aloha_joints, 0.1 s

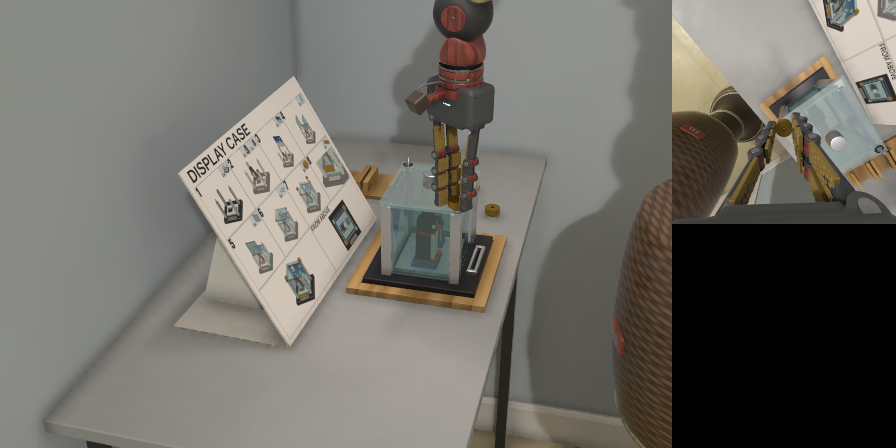R joints 23 -1 38 111 1 32 116, 419 -163 175, 0 1 -100, 65 -76 0, 25. Torso joints 235. Base. Camera 527 1096 794, 5 -88 -47, -100 -4 -3
[0.406, -0.019, 0.668, 1.934, 0.013, 0.555, 2.017, 0.19, 0.235, 0.000, 0.000, 0.000]

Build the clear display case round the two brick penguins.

[0.404, -0.015, 0.667, 1.932, 0.001, 0.562, 2.036, 0.32, 0.235, 0.000, 0.000, 0.000]
